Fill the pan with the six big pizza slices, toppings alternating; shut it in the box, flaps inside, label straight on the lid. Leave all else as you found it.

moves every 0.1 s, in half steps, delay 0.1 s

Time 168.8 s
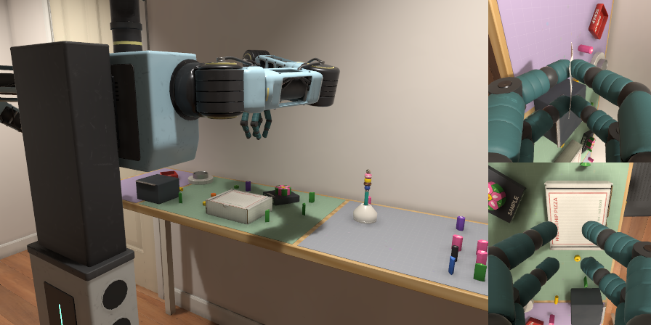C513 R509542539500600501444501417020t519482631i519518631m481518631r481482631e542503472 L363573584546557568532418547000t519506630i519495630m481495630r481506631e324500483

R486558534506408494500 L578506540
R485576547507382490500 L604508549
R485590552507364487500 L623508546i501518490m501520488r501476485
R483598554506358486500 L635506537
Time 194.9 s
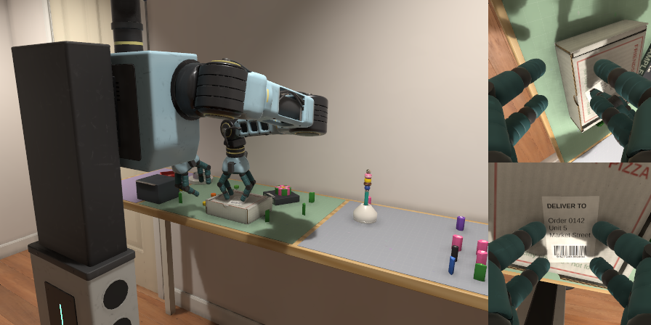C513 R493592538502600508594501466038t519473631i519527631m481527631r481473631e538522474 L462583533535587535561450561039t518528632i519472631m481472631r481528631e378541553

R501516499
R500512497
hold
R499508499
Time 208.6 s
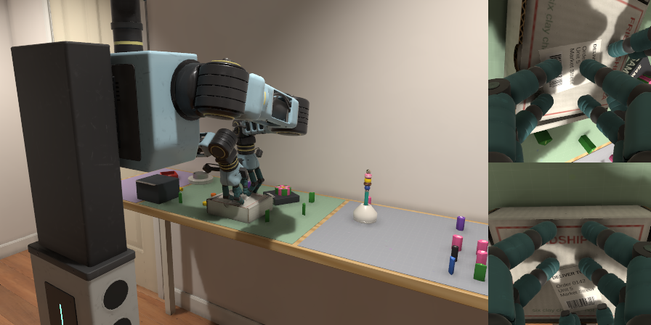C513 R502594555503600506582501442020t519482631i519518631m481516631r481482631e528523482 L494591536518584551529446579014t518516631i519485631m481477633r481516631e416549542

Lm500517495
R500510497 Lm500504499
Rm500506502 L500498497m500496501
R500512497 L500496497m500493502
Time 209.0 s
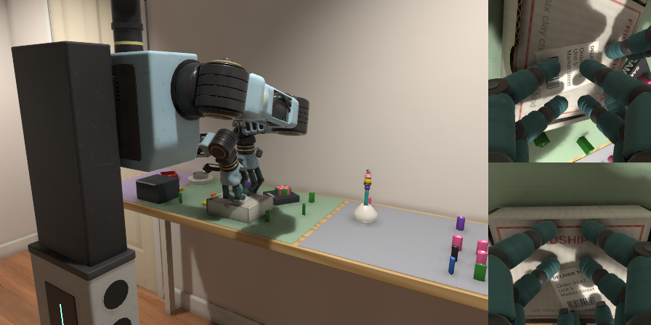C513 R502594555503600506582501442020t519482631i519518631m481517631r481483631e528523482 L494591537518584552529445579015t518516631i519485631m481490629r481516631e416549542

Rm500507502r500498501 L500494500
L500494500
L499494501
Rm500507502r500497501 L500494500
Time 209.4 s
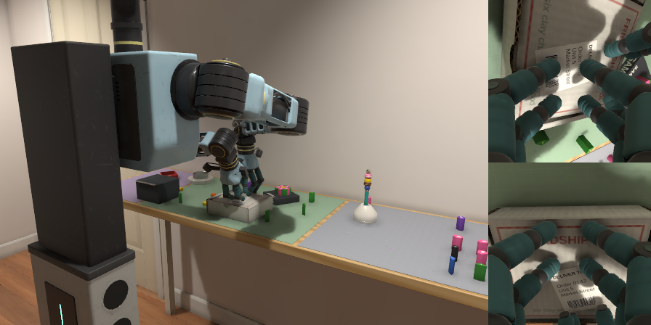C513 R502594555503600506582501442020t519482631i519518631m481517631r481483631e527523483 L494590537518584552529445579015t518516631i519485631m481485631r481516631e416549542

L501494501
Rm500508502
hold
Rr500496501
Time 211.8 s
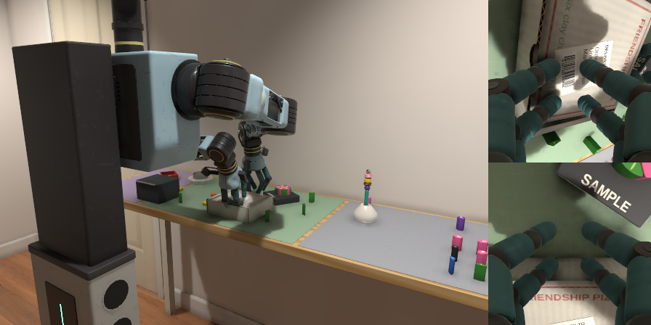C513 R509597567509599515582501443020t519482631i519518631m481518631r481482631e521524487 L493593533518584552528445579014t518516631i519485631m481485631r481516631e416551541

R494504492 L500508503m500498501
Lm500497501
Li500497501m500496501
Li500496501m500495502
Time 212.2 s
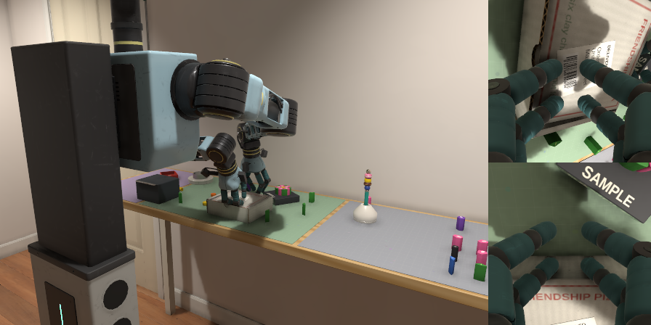C513 R509598566509598515582501443020t519482631i519518631m481518631r481482631e521524486 L493594533518584552528445579013t518516631i519487630m481487630r481516631e416551541

Li500495502m500494502
Rr500501499
Li500494502m500493503
hold
L500506506i500493502m500492503
L503506508i500493503
L504506513m500491503
R499500496 L504506516i500493503
L504506516
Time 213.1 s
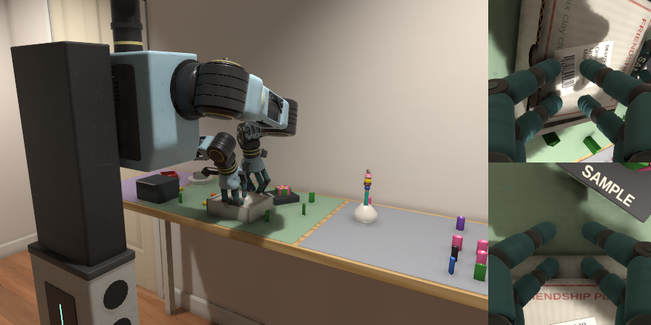C513 R509598566509598515582501443020t519482631i519518631m481518631r481482631e521524486 L493593534518584551528446579015t518516631i519485631m481485630r481516631e416550541

L503506517m500492503
R496500496 L504508518i500494502
Rr500501500 L504508518504498499500
R496500496 L503508517510498496500i500497501
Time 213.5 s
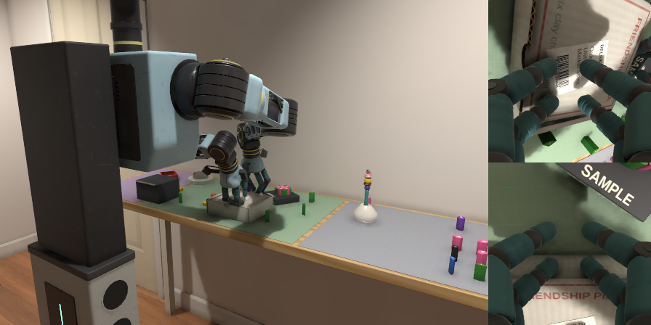C513 R509597566509598515582501443020t519482631i519518631m481518631r481482631e521524486 L494592535518584551528446579018t518516631i519482632m481482631r481516631e416550541

R494500494 L503508514516498496500i500499501m500497502
Rr500501500 L502510513520498494500m500499502
L503510511521498493500i500502500m500501501
Rr500501500 L502510513521498493500i500504500m500502501
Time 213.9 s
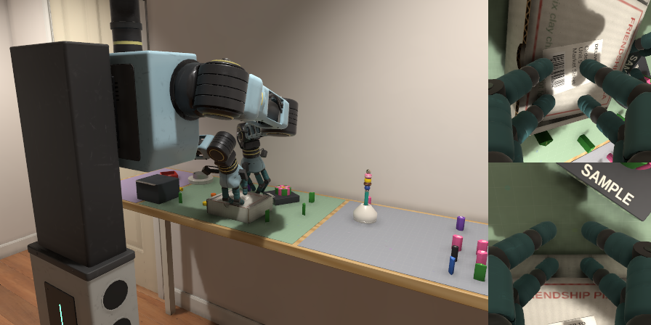C513 R509597566510598515582501443020t519482631i519518631m481518631r481482631e522524486 L494592535519581555527442577021t518516631i519478632m481478632r481516631e416550541

R494502494m500500501 L503508514523500494500i500505500m500504501
L503508514523498494500i500506499m500505500
R493502493r500502500 L504508516520498494500i500508499m500506500
L503508517516498496500i500509498m500507499
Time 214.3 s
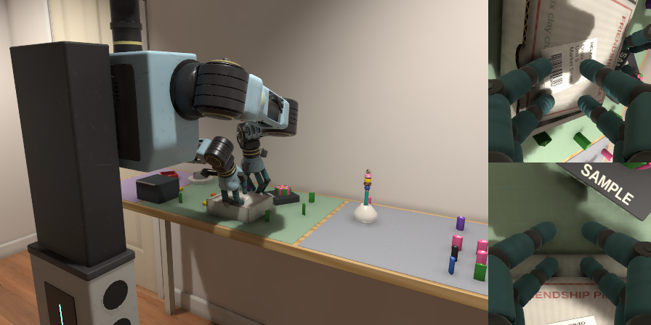C513 R509597566510598515582501443020t519482631i519518631m481518632r481481631e522524486 L494591535522575562525434571022t518516631i519478633m481478632r481516631e417550541

Rm500501500 L504508518i500510498m500509499
Li500512498m500510499
Rm500501499 Li500513498m500511499
Rr500503499 Li500514497m500512498
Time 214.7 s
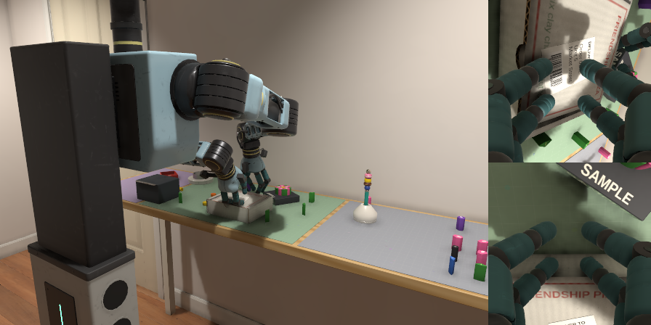C513 R509597566510598515582501443020t519482631i519518631m481518631r481481632e522524486 L494591534523573565525431568021t518516631i519478633m481479632r481516631e417550540

Li500515497m500513498
L504508518510498496500i500515496m500513497
R494502492 L503506517517498494500i500516495m500514497
Rr500503498 L503506517520498494500i500516495m500514497
L503504517521498493500i500517495m500515497
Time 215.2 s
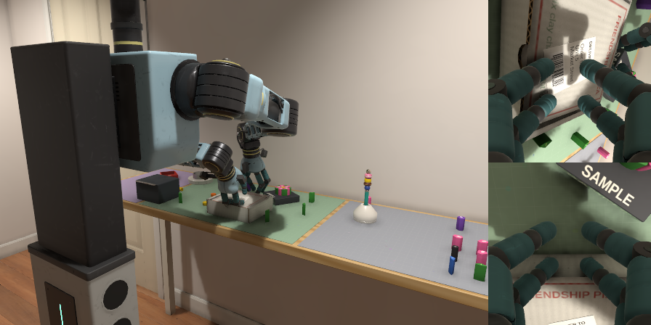C513 R509597566509598515582501443020t519482631i519518631m481517631r481481632e522524486 L493592534524570567524428566019t518516631i519480632m481480632r481516631e417551540

L503502517521498493500i500517495m500515496
Rm500502500 L503502514521498493500i500517494m500515496
Rr500505499 L503500514521498493500i500518494m500516496
L503500514521498493500
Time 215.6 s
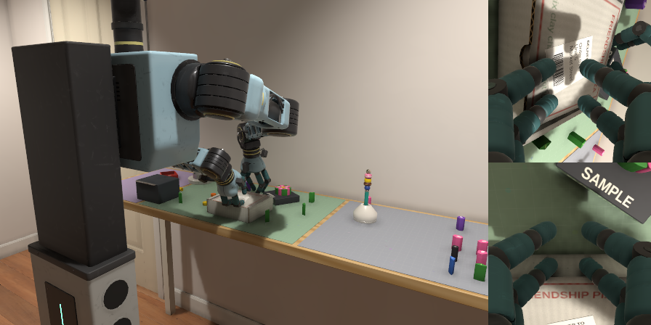C513 R509597567509598515582501443020t519482631i519518631m481517631r481481631e522524486 L493592534525564572522423561018t518516631i519481632m481481632r481516631e418551539

Rm500503501 Li500518494m500516495
hold
Rm500503501r500504499 Li500497501m500506498
Li500489504m500493502
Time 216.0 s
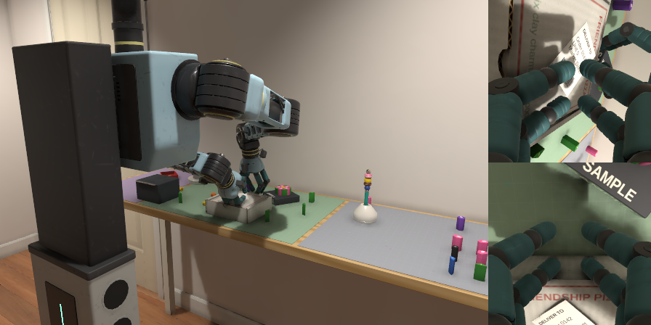C513 R508598565509598515582501443020t519482631i519518631m481518631r481484631e522524486 L494592536526558577519419555002t518516631i519497627m481495628r481516631e418551539

Li500488504m500489503
Rm500501500r500501500 Li500492502
hold
Rr500499500
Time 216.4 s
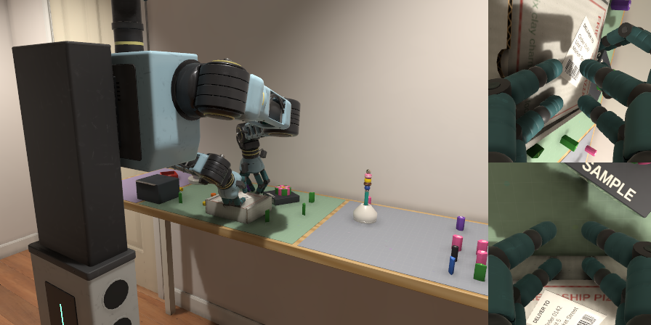C513 R508598565509598515582501443020t519482631i519518631m481519631r481485630e523524485 L494592536526558577519418554014t518516631i519486631m481486631r481516631e419551539

L499500496
Rm500499500r500499500
Rr500499500
Rr500499500
Rr500499500
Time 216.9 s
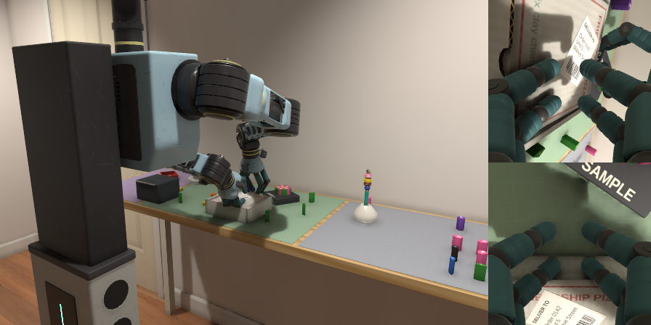C513 R508598565509598515582501443020t519482631i519518631m481518631r481483631e523524485 L494592536526558577519418554015t518516631i519484631m481485631r481516631e419551539

Rr500498501
hold
R499490499t500498500i500502500m500502500r500496501 L496492496t500502500i500498500m500498500r500502500
R501474501r500496500 L493478490
R501458504t500497500i500504500m500504500r500494500 L483468489499504501500t500503500i500496500m500496500r500504500
R501450501500496500500m500502500r500497500 L472464489494508503500r500503500
R494454494497488500500t500495500i500505500m500505500r500496500 L453470493486516509500t500505500i500495500m500495500r500505500
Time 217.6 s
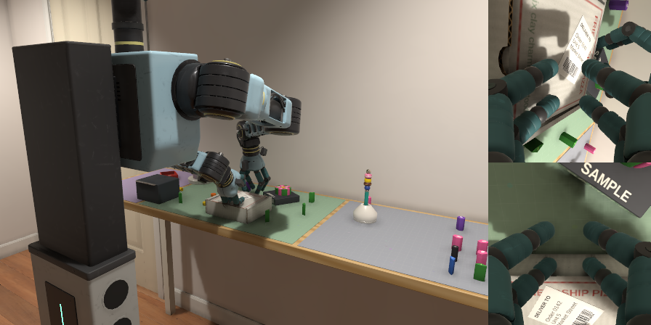C513 R509595566509598515582501443024t519480631i519520631m481520631r481479631e523523485 L493589535527558577519418555019t518518631i519482631m481482631r481518631e418550539

R487464485494476500500 L436476499479522513500m500496500r500504500
R479476473492462500500t500494500i500507500m500506500r500494500 L421480503475528517500t500507500i500494500m500493500r500506500
R470484462487450502500i500505500 L414482505470532519500i500495500m500495500r500505500
R464490454486442503500t500493500i500507500m500507500r500493500 L411484505469534520500t500506500i500493500m500493500r500507500
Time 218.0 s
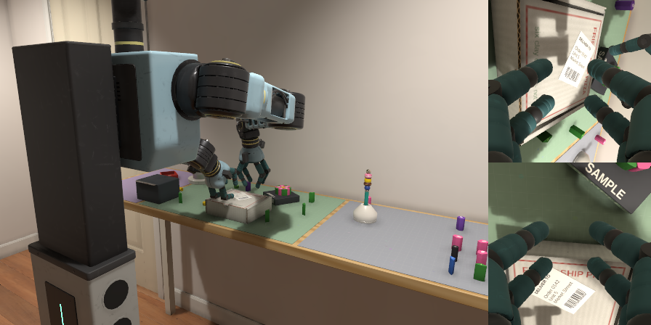C513 R507588564508599513588500453034t519475631i519525631m481525631r481475631e526520485 L484585534531567567531426560030t518523631i519477631m481477631r481523631e409548546

R463492449486438503500t500495500 L411484505469534520500t500504500
R461492448486436503500t500493500i500507500m500507500r500493500 L411484505469534520500t500506500i500493500m500493500r500507500
R463492449484436502500 L411484505469534520500
R469494458487448502500 L425486502473528519500
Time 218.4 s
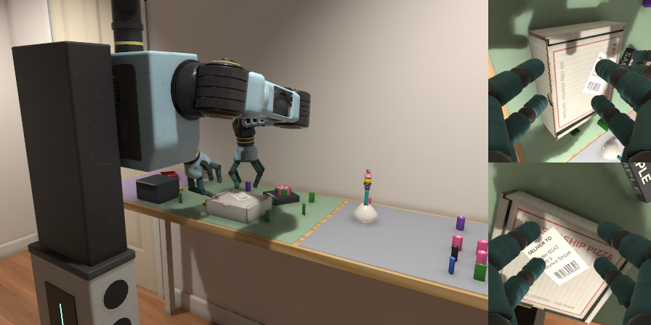C513 R501587556503600508599498485048t519468631i519531631m481532631r481468631e529519483 L470583535534581548550441563043t518530631i519471631m481470631r481529631e390541554

R480496472 L453490499483518511500
R490498485496486501500 L479496499
hold
R501500496499498501500
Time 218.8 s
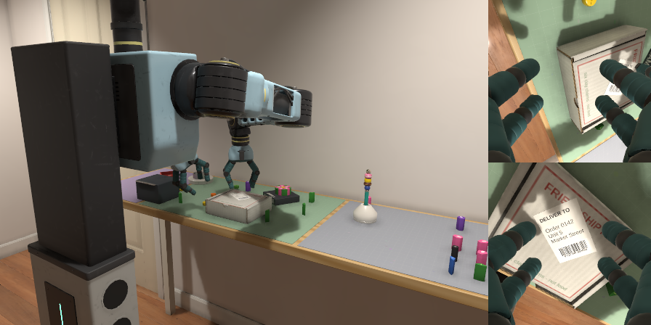C513 R497586551501600503600499508054t519465631i519535631m481535631r481465631e530518482 L460581535533588534562452562049t518533631i519467631m481467631r481533631e377535556

hold
hold
hold
Ri500501500m500501500
Rt500495501i500505501m500505501r500495501
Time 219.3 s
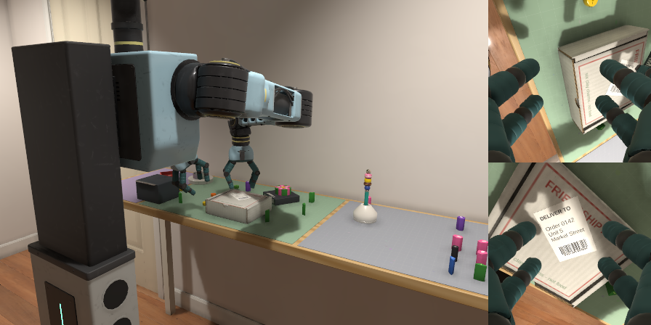C513 R497586551501600502600499509054t519465631i519535631m481535631r481465631e530519482 L460582535533588534562453562049t518533631i519467631m481467631r481533631e377535556

Rt500485502i500515502m500515502r500485502
Rt500477501i500524501m500524501r500476501
Rt500477499i500526499m500525499r500475499
Rt500483498m500519498r500482498
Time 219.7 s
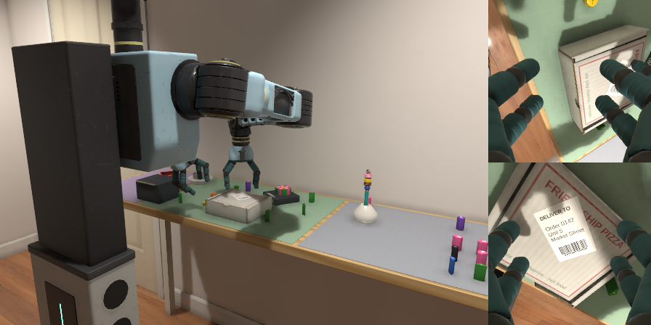C513 R497586551501600502600499509090t519446633i519552633m481552633r481448633e530519482 L460582535533588534562453562049t518533631i519467631m481467631r481533631e377535556

Rr500490498
hold
hold
R499500499500494500500t500506500i500494500m500494500r500505500
R499504496500486500500t500512500i500488500m500488500r500511500
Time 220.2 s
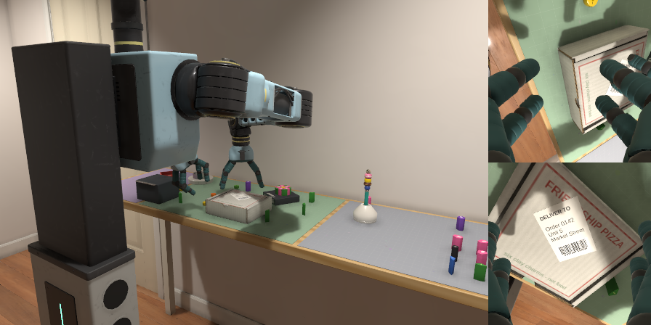C513 R497586551501600502600499509112t519434631i519565631m481566631r481435631e530519482 L460582535533588534562453562049t518533631i519467631m481467631r481533631e377535556

R499506496500480500500r500511500
R499506496501478499500t500510499i500489499m500490499r500510499
R499506496501478499500t500510499i500490499m500490499r500510499
R499506496500478500500t500511498i500489497m500489499r500511498
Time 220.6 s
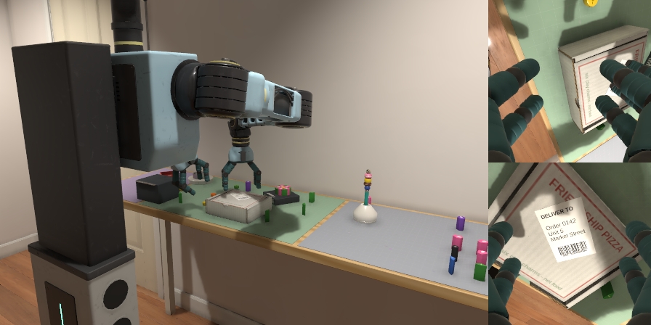C513 R497587551501600502598499518091t519446631i519553631m481554632r481446631e530519482 L460582535533588534562453562049t518533631i519467631m481467631r481533631e377535556

R499508496500480500500t500512489i500488489m500488492r500512491
R499508496500480500500t500516484i500484484m500486486r500515485
R499508496500478500500t500515484i500485484m500484483r500516483
R499506496500478500500t500510489i500489488m500487486r500512487
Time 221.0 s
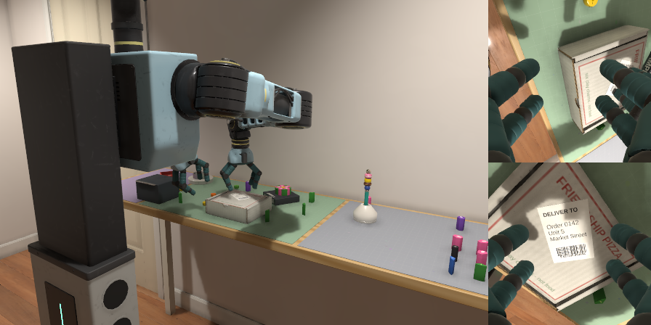C513 R496589551501600502596499530059t519463622i519538623m481540625r481461624e530519482 L460582535533588534562453562049t518533631i519467631m481467631r481533631e377535556

R499506496500478500500t500502499i500495498m500495498r500505498
R499506496500480500500t500502498i500498497m500497496r500503497
R499504496501486499500t500505498i500494497m500494497r500507497
Rt500511494i500485492m500485492r500515492
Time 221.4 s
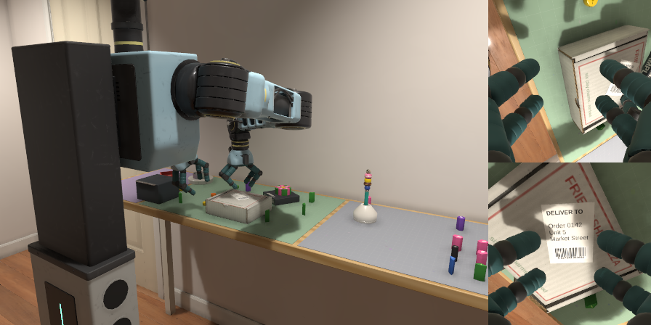C513 R496590550500600502591499542039t519473613i519527613m481528614r481472614e530520482 L460582535533588534562453562049t518533631i519467631m481467631r481533631e377535556

Rt500501499i500498499m500498499r500502499
R500498497500498500500t500496501i500505501m500504500r500495500
hold
Ri500505501
